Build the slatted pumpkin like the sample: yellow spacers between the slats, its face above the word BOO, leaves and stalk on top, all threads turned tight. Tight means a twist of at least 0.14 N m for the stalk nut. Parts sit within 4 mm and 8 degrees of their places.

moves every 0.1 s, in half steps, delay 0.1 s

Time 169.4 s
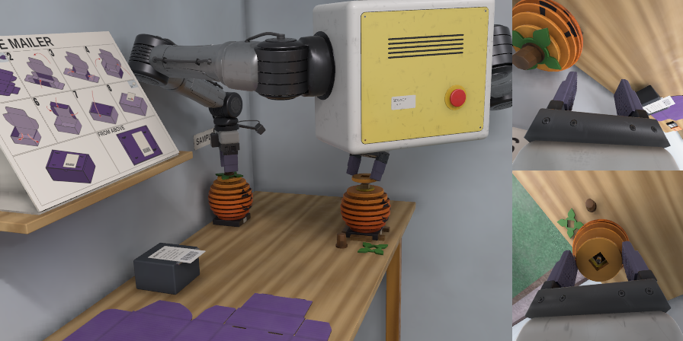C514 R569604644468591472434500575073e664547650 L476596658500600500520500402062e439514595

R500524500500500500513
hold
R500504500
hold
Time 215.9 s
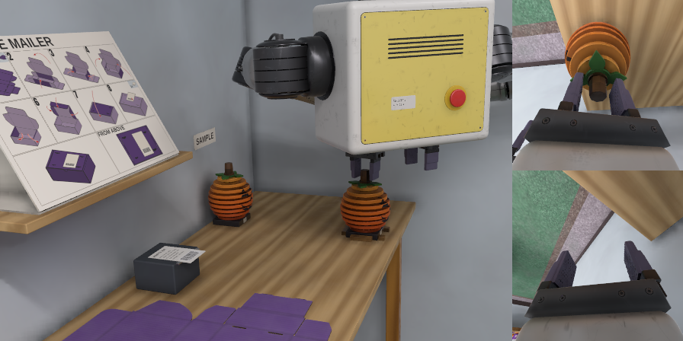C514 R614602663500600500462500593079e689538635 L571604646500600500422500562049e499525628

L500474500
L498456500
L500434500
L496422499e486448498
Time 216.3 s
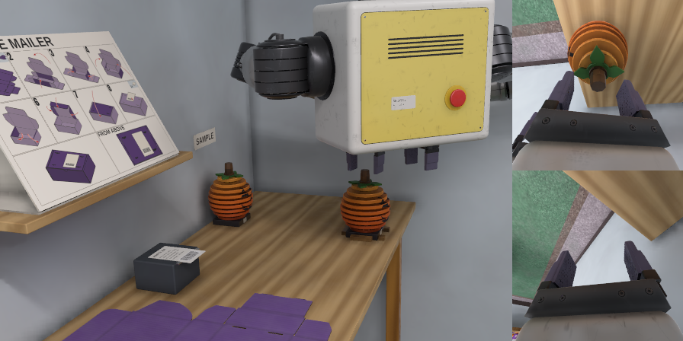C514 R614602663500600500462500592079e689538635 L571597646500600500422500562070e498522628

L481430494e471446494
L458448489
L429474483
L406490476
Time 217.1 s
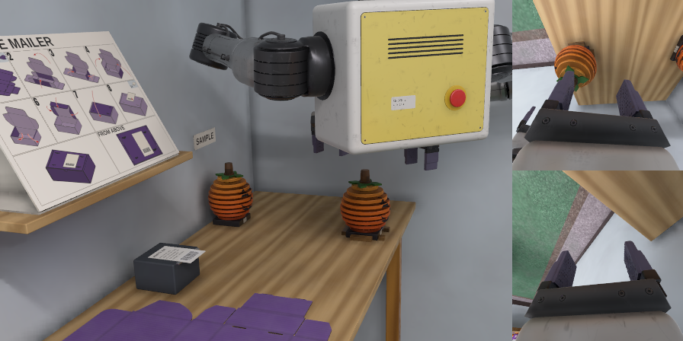C514 R614602662500600500462500592079e689538635 L545584639500600500422500562070e473509620

L473500493
L490500497
hold
hold
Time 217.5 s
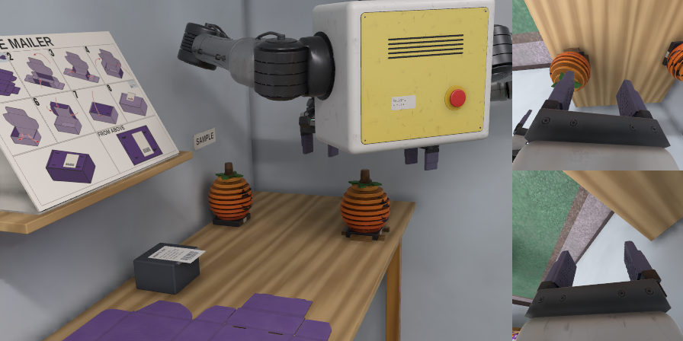C514 R614602663500600500462500593079e689538635 L540584638500600500422500562070e466508617

hold
hold
hold
hold
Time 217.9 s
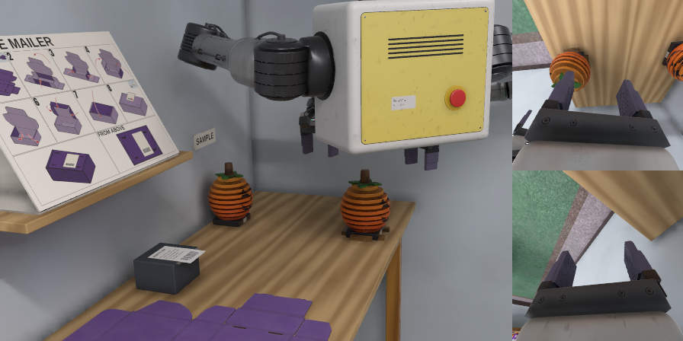C514 R614602663500600500462500593079e689538635 L540584638500600500422500562070e466508617

hold
hold
hold
hold
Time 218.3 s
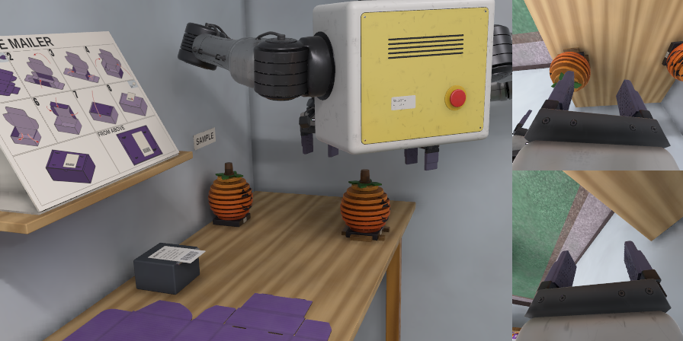C514 R614602663500600500462500593079e689538635 L540584638500600500422500562070e466508617

done
